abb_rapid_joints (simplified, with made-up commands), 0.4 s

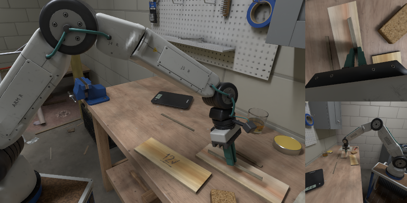R joints 73 35 88 -23 47 68, 384 -727 60, -21 -28 -94, -81 59 0, 11. Camera -109 -530 509, 89 11 -45, 12 -99 0
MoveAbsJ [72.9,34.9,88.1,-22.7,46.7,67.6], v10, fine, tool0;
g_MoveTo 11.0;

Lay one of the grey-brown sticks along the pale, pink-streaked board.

MoveAbsJ [73.8,39.1,85.4,-23.7,46.2,71.1], v100, fine, tool0;
g_MoveTo 0.0;
